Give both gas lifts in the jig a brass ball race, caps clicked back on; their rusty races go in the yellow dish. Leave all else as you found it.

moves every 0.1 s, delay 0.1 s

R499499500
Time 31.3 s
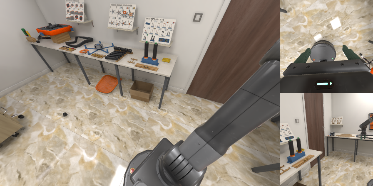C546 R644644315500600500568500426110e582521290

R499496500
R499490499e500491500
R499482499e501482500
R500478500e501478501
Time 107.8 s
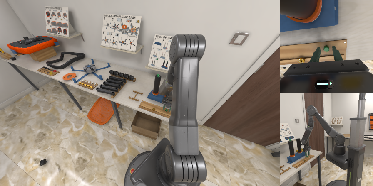C546 R562686369500600500590500457040e546542338

R500504499
R500502499
hold
hold
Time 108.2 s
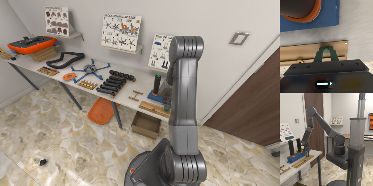C546 R562688369500600500590500457019e546543339

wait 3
R500493499
R500484499
R500470499
R500458500
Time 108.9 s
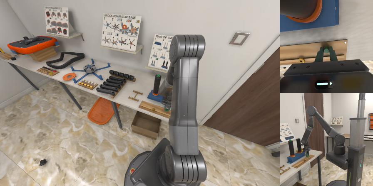C546 R562683369500600500590500457019e546538334

R501450500
R501447501
R501446503
R501446505
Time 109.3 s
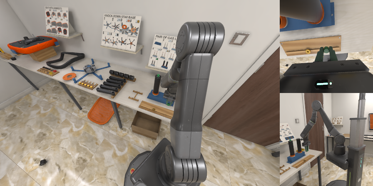C546 R562661370500600500590500457019e546526317

R502446508
R502447510
R503449513
R504451518
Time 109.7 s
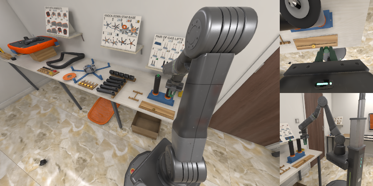C546 R563638374500600500590500457019e546519304

R506454525
R507458531
R508469536
R509480537
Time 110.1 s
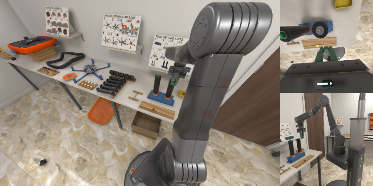C546 R566618386500600500590500457019e547520307

R507490530
R504496519
R502499508
hold
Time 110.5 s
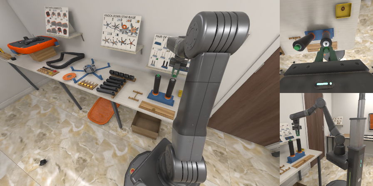C546 R568615398500600500590500457019e548524313

hold
hold
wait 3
R500505498
R500511498
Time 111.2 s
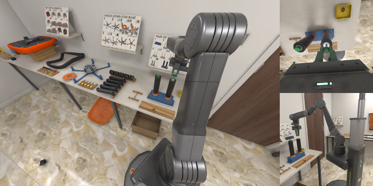C546 R568615398500600500590500457019e548524314

R500513499
R500512499
R500511498
R500510498
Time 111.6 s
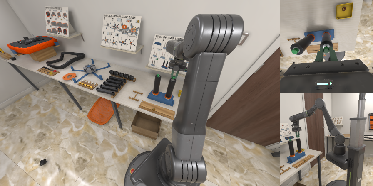C546 R568621398500600500590500457019e548525316

R500510499
R500509499
hold
hold
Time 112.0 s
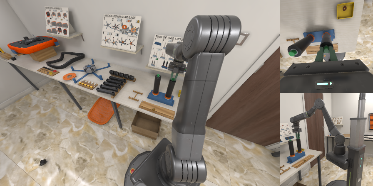C546 R568623398500600500590500457019e548525317

R500508499
hold
R500507499
R500505499
R500502499
R500499499
R500497499
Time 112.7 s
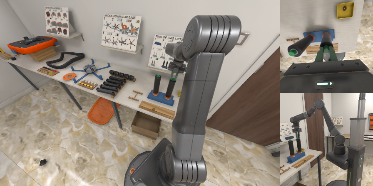C546 R568623398500600500590500457019e548525316

R500496498
hold
hold
R500496499
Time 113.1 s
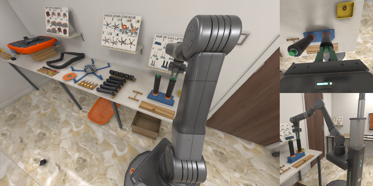C546 R568623398500600500590500457019e548525316

hold
hold
R500496498500500500515
hold
hold
R500496499
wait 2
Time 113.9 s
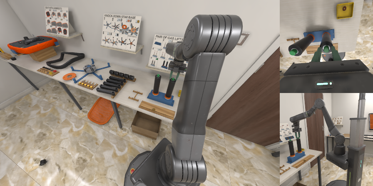C546 R568622398500600500590500457034e548525316

hold
hold
R500493498
R499486499
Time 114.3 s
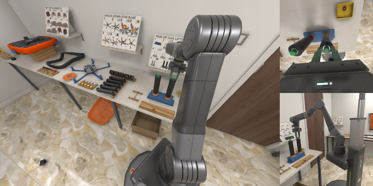C546 R568621398500600500590500457034e548525316

R492482502
R482482507500500500506
R469486514
R459490519
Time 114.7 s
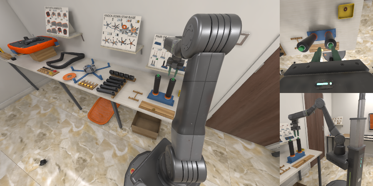C546 R558614403500600500590500457040e545525316

R455495520
R459498518501500500500
R470499513
R482499507
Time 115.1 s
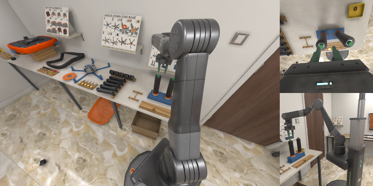C546 R544613410501600500590499457040e538528321

R492499502
hold
R500499499
hold
hold
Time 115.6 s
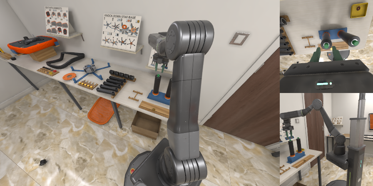C546 R541613411500600500590500457040e537529321

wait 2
R500505498
R500511498
R500516498
R499518498
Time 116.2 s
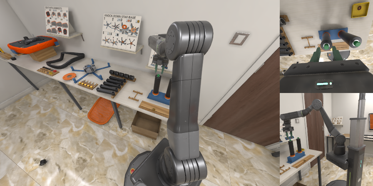C546 R541617411500600500590500457040e537529322

R499516498
R500511498500500500468
R501505498
R500502499
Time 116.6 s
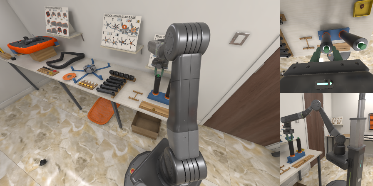C546 R541623410500600500590500457040e537530324

R500500499
hold
hold
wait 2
R497498500
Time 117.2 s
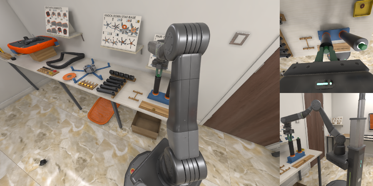C546 R541623410500600500590500457019e537530324

R495498501
R496496501
R497493500
R498490500
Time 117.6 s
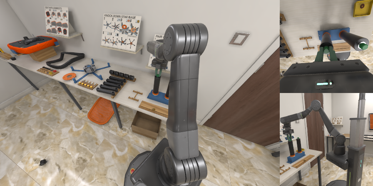C546 R540623411501600499590499457019e536531324

R498490499
R498491499
R500490499
R501489499
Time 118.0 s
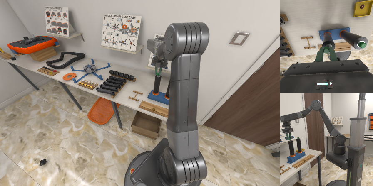C546 R539619411500600500590500457019e536530323

R501490498
hold
R500498499
hold
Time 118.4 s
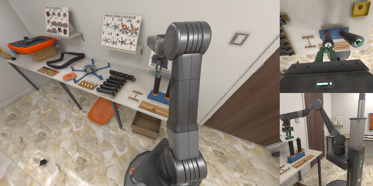C546 R540616411500600500590500457019e536529322

hold
hold
R499496495
R497492489
R492493477
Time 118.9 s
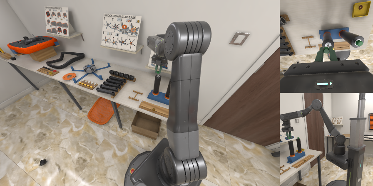C546 R539615410500600500590500457019e536528320

R488499467
R487511463
R487523465
R489536470
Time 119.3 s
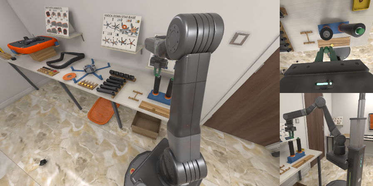C546 R534618397500600500590500457019e535523310

R491545476
R494550482
R496552487
R497553490
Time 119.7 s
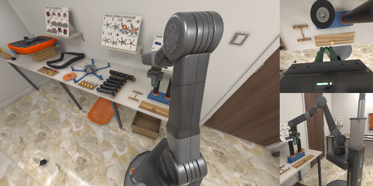C546 R530641387500600500590500457019e532525314

R498553492
R499553495
R499553496
R499553497
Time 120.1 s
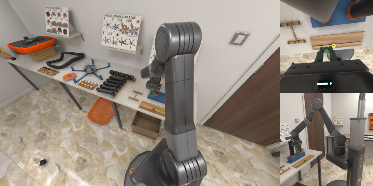C546 R529662385500600500590500457019e528534327

R500551498
R500542499
R500532499
R500521499
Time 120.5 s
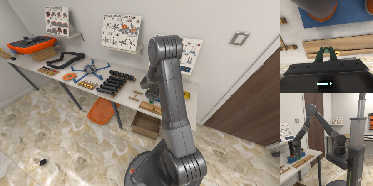C546 R529682384500600500590500457019e525545338

R501513499
R501506500
R500502499500500500515
hold
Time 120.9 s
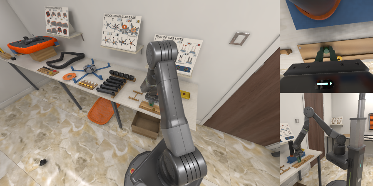C546 R529688384500600500590500457019e524547341

hold
hold
hold
hold
hold
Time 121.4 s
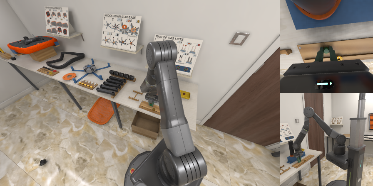C546 R529688384500600500590500457031e524547341

hold
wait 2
R500493500
R500484500
R501471499
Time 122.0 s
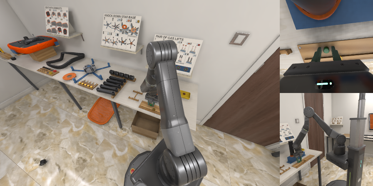C546 R529686384500600500590500457034e525545339

R501459499
R500451499
R500448499
R500447499
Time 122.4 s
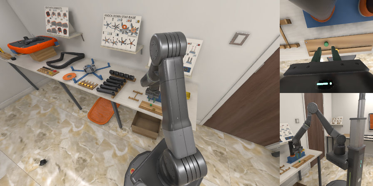C546 R529668384500600500590500457034e528534326

R500447499
R501447500
R502447502
R503447504
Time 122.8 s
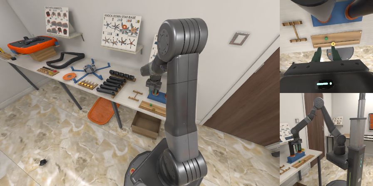C546 R529644385500600500590500457034e532524313

R503449506500500500538
R506455511
R508463517
R511478522
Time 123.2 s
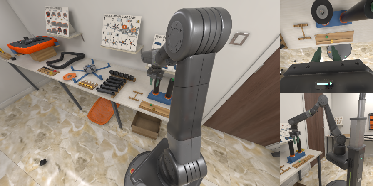C546 R532622390500600500590500457034e535521307

R513491526
R516498533
R517499536
R515502530
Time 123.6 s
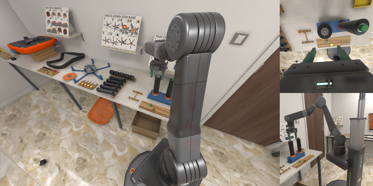C546 R537619402500600500590500457072e536526318

R510507520
R506518510
R503529505
R501530502
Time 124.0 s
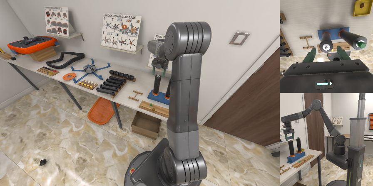C546 R541625410500600500590500457072e537531325

R500524500501500500468
R500514498
R500505498500500500500
hold
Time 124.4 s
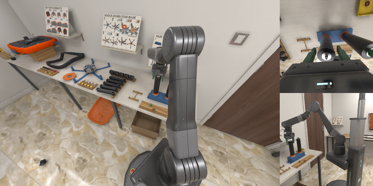C546 R541634410500600500590500457051e536533328

hold
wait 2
R500494499
R500489499
R500483499
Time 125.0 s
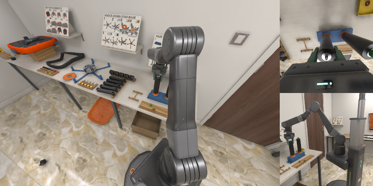C546 R541634410500600500590500457051e536533327

R500480498
R500480498
R500484499
R500490499
